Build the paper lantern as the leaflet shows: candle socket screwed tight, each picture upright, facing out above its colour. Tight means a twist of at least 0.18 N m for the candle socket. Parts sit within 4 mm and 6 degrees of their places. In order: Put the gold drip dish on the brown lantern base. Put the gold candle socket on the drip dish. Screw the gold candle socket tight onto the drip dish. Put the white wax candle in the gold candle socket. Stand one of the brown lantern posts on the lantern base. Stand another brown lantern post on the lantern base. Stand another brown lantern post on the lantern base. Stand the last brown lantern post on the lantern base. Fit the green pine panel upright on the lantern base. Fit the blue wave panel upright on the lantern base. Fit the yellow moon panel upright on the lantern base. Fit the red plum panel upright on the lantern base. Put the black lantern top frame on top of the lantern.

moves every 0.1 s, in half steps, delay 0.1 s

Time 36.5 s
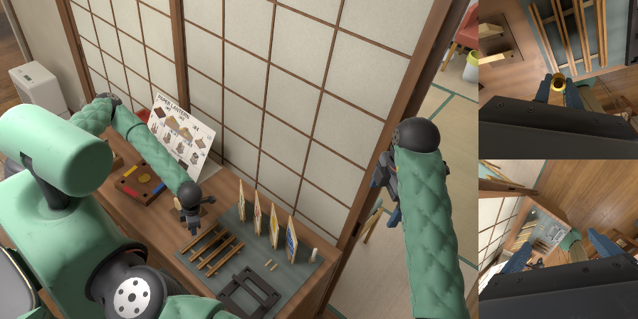C546 R596683390500600500508500400110e580677275 L468815461500600500529500404027e378734546

L437498581500462500500e392474502
L439498582500462500500e393474498
L437498581500462500500e394474492
L437496581502462500500e399472488
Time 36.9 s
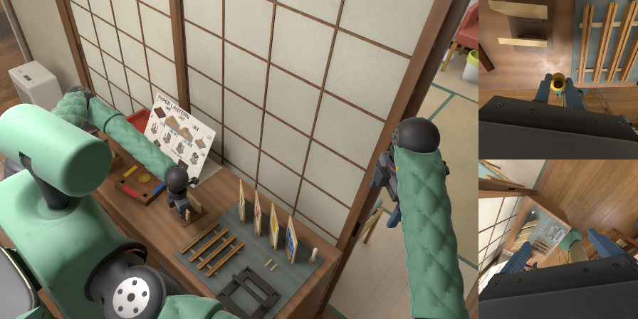C546 R596683390499600500508500400110e580678275 L454815479500600500555500417027e352728546

L435498583502462500500e403472483
L439498580500462500500e414474481
L439496582500462500500e416470479
L436496583500462500500e419472475
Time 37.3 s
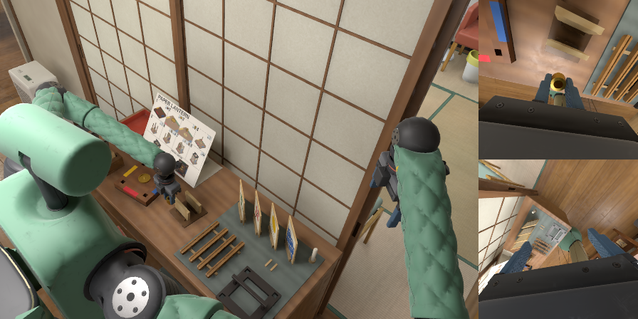C546 R596683390500600500508500400110e580678275 L441815497500600500577500436027e329722542

L437498581500462500500e427474475
L437498581502460500500e433472475
L439498580502462500500
L439502580500462500500
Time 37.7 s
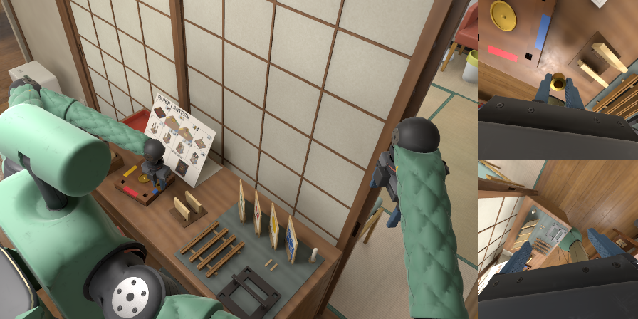C546 R596683390500600500508500400110e580678275 L428815515500600500592500461027e311715536

L439506578500462500500
L439510578502462500500
L445522570502462500500
L450534563500464500500
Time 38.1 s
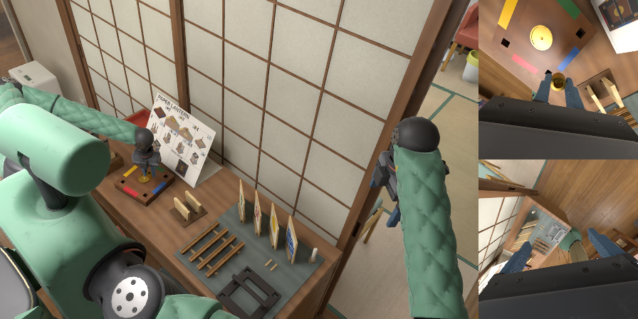C546 R596683390500600500508500400110e580678275 L415816533500600500599500489027e299710530

L457542554500466500500
L465548543500470500500
L477544529502478498500e515506508
L488532512e517510509
